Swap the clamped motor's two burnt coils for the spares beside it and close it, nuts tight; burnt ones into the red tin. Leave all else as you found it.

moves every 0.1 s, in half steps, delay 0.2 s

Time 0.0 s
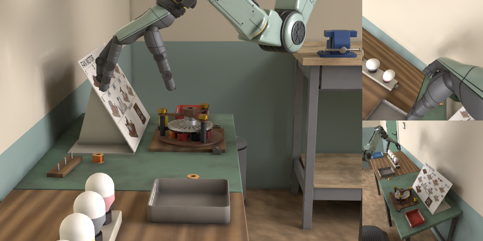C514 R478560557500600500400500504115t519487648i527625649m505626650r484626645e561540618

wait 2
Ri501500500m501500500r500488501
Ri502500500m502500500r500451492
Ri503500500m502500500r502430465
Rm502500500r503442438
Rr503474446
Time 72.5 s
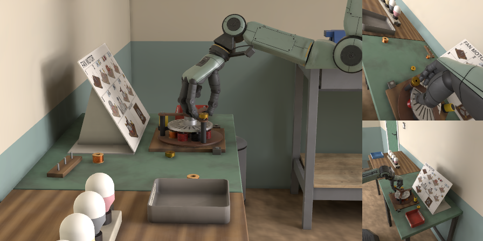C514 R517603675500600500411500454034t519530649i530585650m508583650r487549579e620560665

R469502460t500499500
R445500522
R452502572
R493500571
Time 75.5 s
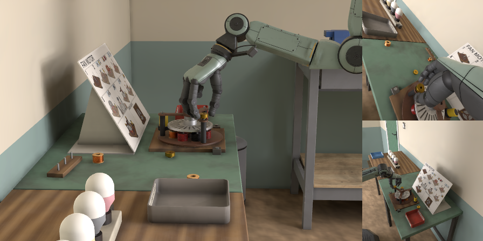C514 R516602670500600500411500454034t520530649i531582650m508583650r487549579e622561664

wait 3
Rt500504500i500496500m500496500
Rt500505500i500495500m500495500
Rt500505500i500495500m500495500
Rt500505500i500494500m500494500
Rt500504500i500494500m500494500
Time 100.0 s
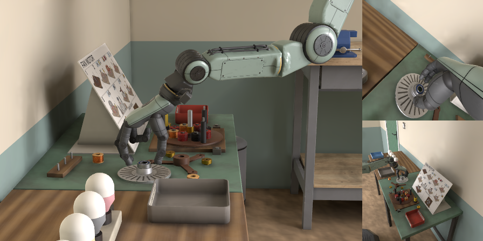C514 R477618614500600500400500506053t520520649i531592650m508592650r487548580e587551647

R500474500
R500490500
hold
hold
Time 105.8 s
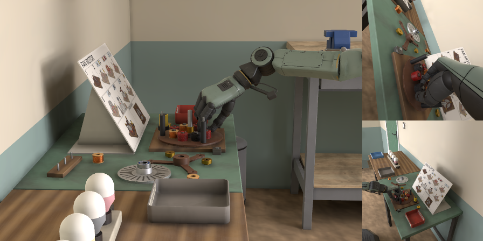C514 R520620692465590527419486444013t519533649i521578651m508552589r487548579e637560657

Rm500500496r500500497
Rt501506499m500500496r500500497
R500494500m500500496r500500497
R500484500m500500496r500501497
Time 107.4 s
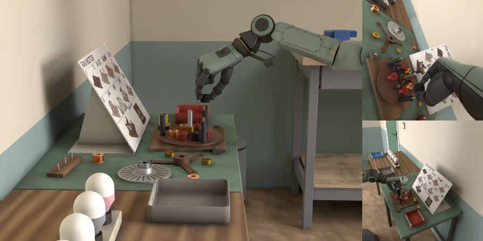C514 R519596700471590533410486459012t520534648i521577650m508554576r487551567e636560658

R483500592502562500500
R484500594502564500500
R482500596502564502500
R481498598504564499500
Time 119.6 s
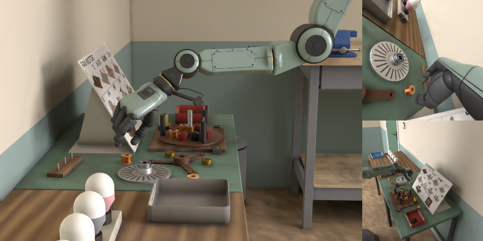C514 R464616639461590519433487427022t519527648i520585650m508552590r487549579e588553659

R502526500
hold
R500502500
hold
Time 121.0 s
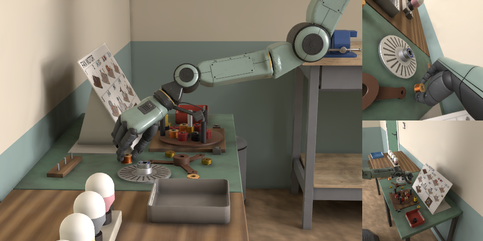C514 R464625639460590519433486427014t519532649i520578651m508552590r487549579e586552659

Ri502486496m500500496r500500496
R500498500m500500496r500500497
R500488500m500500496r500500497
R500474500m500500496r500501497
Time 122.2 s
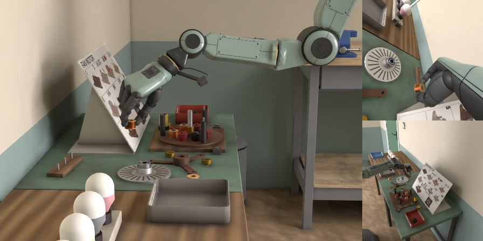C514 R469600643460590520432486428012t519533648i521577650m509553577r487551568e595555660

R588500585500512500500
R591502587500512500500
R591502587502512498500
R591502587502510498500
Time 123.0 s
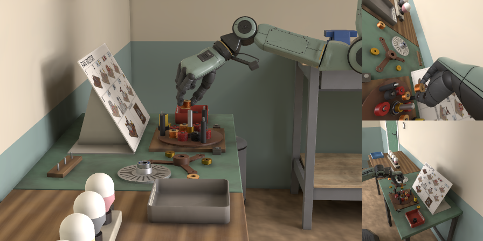C514 R507596679463590525422485439013t519533648i521577650m509554575r487552567e630561661

R534522532502504498500
R518540518
R508556508
R502562502500502500500
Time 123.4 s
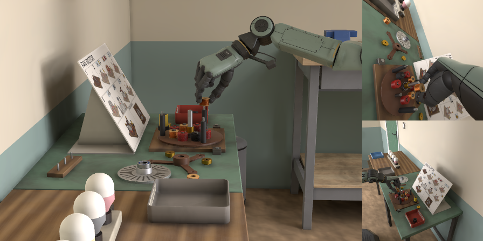C514 R519598691465590527419486443013t519533648i521577650m509554575r487552567e637560657

R500548500
R500530500
R500514500
hold
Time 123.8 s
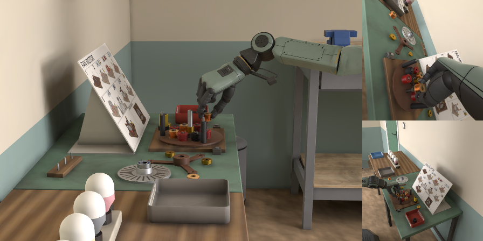C514 R520610692466590527419486444013t519533648i521577650m509554575r487552567e638560657

hold
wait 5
R500502500
R500506500
R500508500
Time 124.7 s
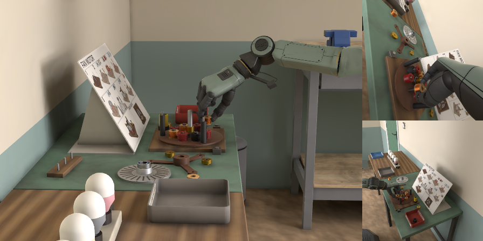C514 R520612692466590528418486444013t519533648i521577650m509554575r487552567e638560657

R500508500
R500510500
R500510500
R500506500
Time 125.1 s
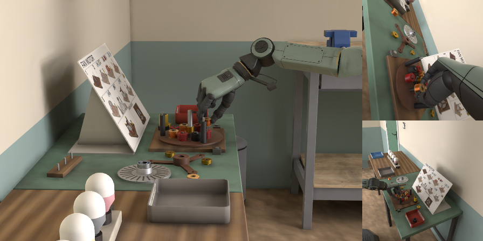C514 R520613692465590528418486444013t519533648i521577650m509554575r487552567e638560657

hold
hold
R500510500
R500522500
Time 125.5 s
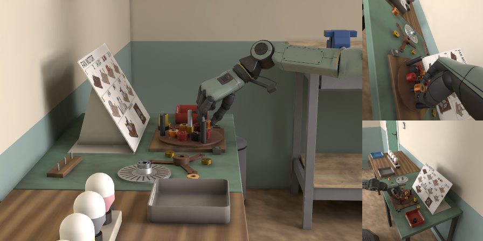C514 R520615692466590527418486444013t519533648i521577650m509554575r487552567e638560657

R500524500
R500518500
R500510500
hold
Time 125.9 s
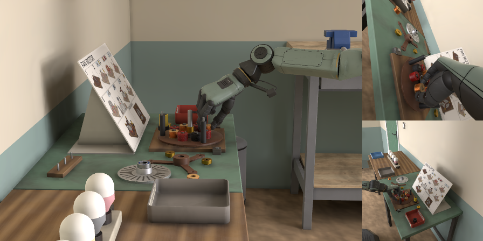C514 R520618692466590527418486444013t520533648i521577650m509554575r487552567e637560657

hold
R500502500t501508498i501493498
Rt500499500i500499500
Ri500501500
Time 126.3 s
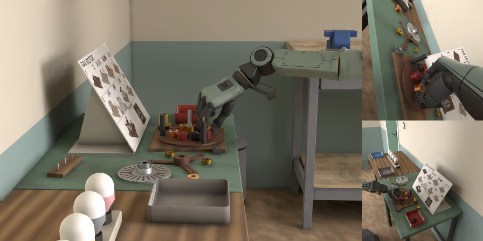C514 R520620692465590528418486444013t520533648i521577650m509554575r487552567e637560657

Rt500499500
Rt500499500i500501500
hold
Rt501497500i500501500
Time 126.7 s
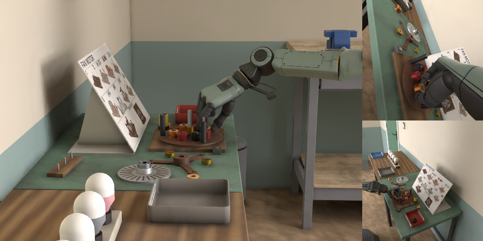C514 R520620692466590528418486444015t519532648i521579650m509554575r487552567e637560657

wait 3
Rt501497501
hold
R500500500
hold
R500494500t501498500
R502484500
R500464500t500501500i500501500m500499504r500499504
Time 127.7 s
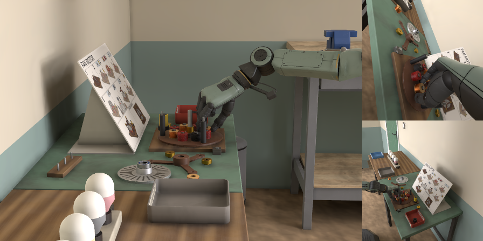C514 R520620692466590528418486444018t519529648i520580650m509554575r487552567e637560657

R500442500i500502500m500499507r500498506
R500428500t499502500m500500507r500499506
R498422500m499500507r500499506
R496436499498510500500i499501500m499500503r500499506
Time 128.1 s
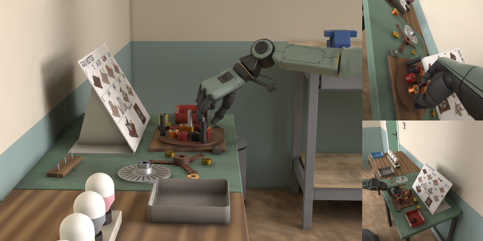C514 R520612692465590528419486444019t520529649i520581650m509553579r487550571e638560656

R494462493492526502500m500500503r500499505
R494478489489538505500m500500503
R494484489489542505500
R495492489489540505500m500500503
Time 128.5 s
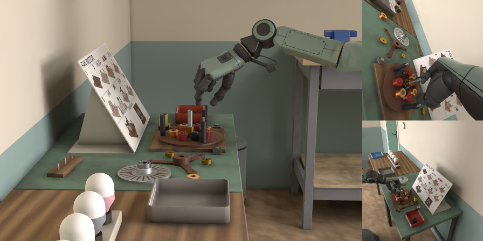C514 R520599691468590528414484452019t519530649i520583650m508553585r487549578e639560656

R494496489491538506500
R494500489491536506500
R494500489489536505500
R494500489489536505500
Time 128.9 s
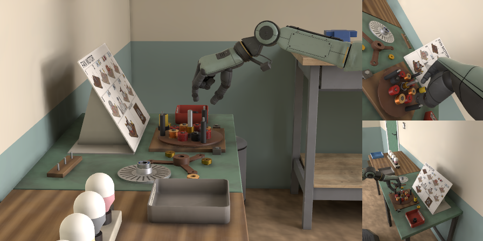C514 R518596689474592530404478483019t519530649i520583650m508552589r487549579e644560657

R494500489491536504500
R494500491491538504500
R494498491491538504500
R494498489489540505500
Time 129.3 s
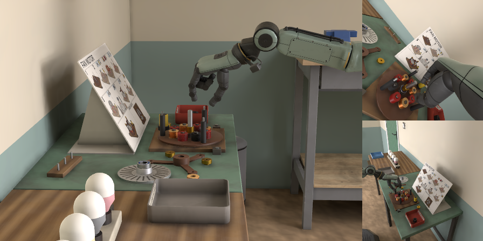C514 R517596686479593529404475511019t519530649i520583650m508552589r487549579e644560660

R493498487487546507500
R491500488487548507500
R489500488485552505500
R491500486483560506500
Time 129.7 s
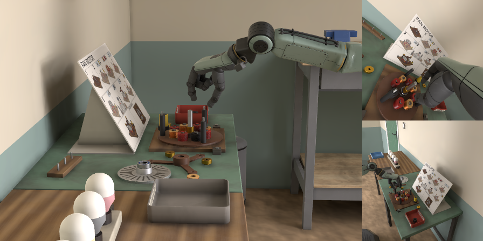C514 R516596684484595527414473543019t519530649i520583650m508552589r487549579e639560662

R490498484481568506500
R490500484481568506500
R488500484481564506500
R488506484479570507500
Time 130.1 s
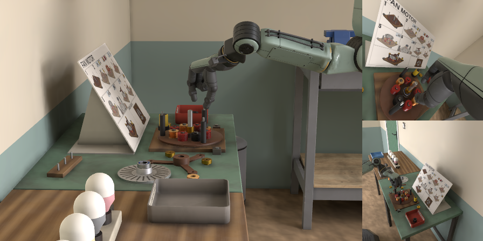C514 R514596681489597520444477580019t519530649i520583650m508552589r487549579e625561661

R490514484477578507500
R493534487482558504500
R494558493492526500500
R500568500
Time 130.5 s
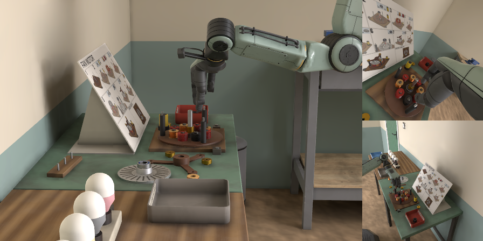C514 R512598677491599510496489599019t519530649i520583650m508552589r487549579e606558657

R502566502
R502552500498500500500
R500536500
R500528500
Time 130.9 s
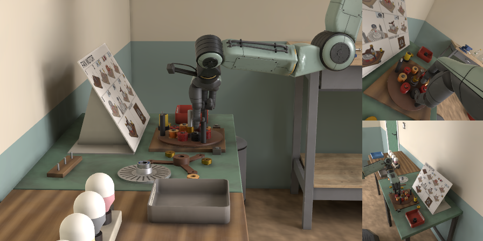C514 R512611676492599508508493599019t519530649i520583650m508552589r487549579e603557657

R500524500
R502514500
R500504500
hold
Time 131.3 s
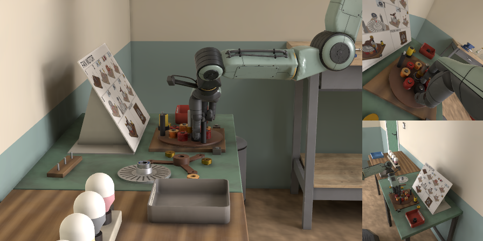C514 R512619676492599507508493599019t519530649i520583650m508552589r487549579e603557657

hold
Rt500501500i500499500
Rt500504500i500496500
Rt500505500i501495500
Ri501495500
Rt500499500i501495500
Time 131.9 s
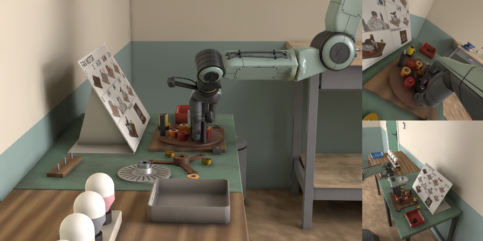C514 R512619676492599507508493599017t519531649i520582650m508552589r487549579e603557657

Rt500504499i500495499
Rt501511497i501490497m500500497r500500497
Rt502517496i502487496m500500496
Rr500500496
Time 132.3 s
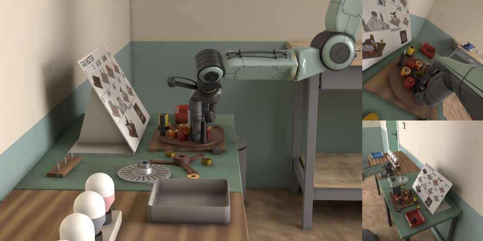C514 R512619676492599507508493599014t519532649i521578650m508552589r487549579e603557657

Ri502486496m500500496r500500497
R500498500m500500496r500500497
R500492500m500500496r500500497
R500482500m500500496r500501497
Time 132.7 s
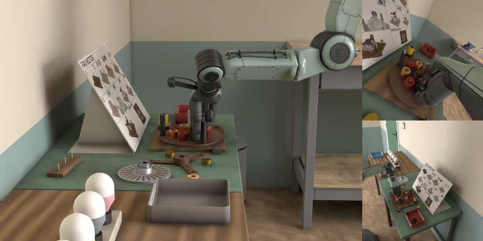C514 R512619676492599507508493599012t519534648i521577650m508553585r487549575e603557657

R500472500t501512497i501490497m500500496r500501497
R500466500t501507499i501495499m500500497r500501497
R500452500t501508498i501494498m500501497r500501497
R500436500t501509498i501492498
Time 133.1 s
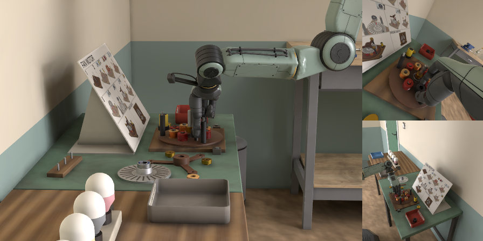C514 R512616676492599507508493599012t519534648i521577650m508553579r487550571e603558657

R500432500t501511497i501490497r500501498
R500436502t502512497i502488497
R498452519502494500500t502513497i502487497
R496472538502486500500t502515496i502485496
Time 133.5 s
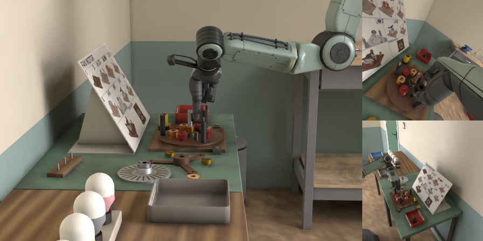C514 R512603676491599507508494600013t519534648i520578650m508554576r487551568e603557657

R498490564500476500500
R497498589500466500500
R496500605500462500500
R495500610500460502500
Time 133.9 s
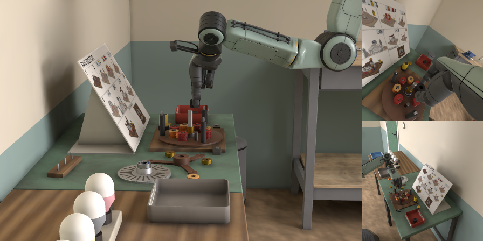C514 R511596684491599506497493600012t520534648i520578650m508554576r487551567e605558659

R495500610500458502500
R494498606502460502500
R494500606502460502500
R494500606502460502500
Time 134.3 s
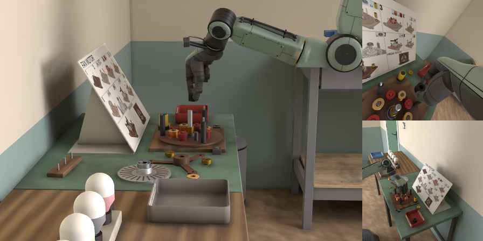C514 R510596707490600502466495594012t520534648i520578650m508554576r487551567e613560664

R496500605501462504500
R496502603501462504500
R494506602502464502500
R494526585502470502500
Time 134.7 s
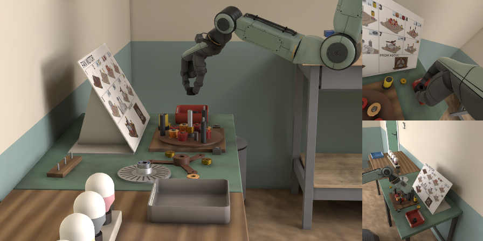C514 R509596730490599499440494580012t520534648i520578650m508554576r487551567e611559671

R495552562500476502500
R499560535500486502500
R501550512
R500532500
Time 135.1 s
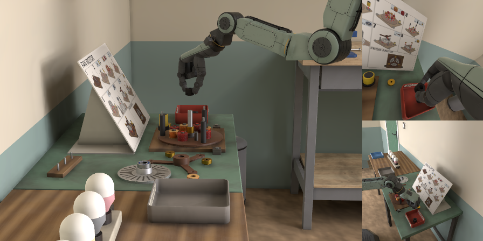C514 R508602749490599497422494563012t520534648i520578650m508554576r487551567e606557680

hold
Rt501514496i502486496
R500500500t501509498i501491498m500500499
R500502500t501506499i501494499
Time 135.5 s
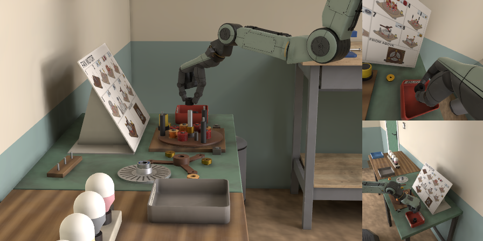C514 R508609750489599497421493561012t520534648i520578650m508554576r487551567e606556681

R500514500m499500500r500500501
R500534500m500500501
R500546500
R500548500t501508498i501492498
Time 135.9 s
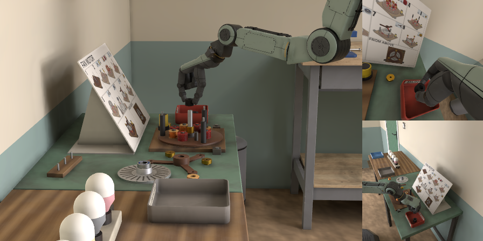C514 R508610750489599497421493561013t520534649i520578650m508554575r487551567e606556681

R500542500t501509498i501491498
R500532500t501511497i501489497
R500516500m500500499r500500499
R502504500t501506499i501494499
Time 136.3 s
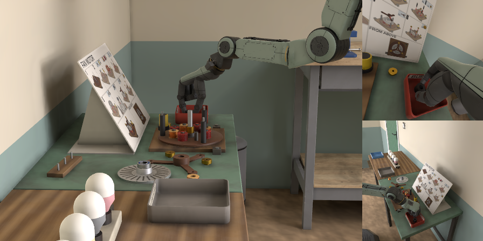C514 R508621751489599497421493561013t520534649i520578650m508554576r487551568e605556681

hold
Rm500500501r500500501
R500500500
Rt500503499i500497499r500500501
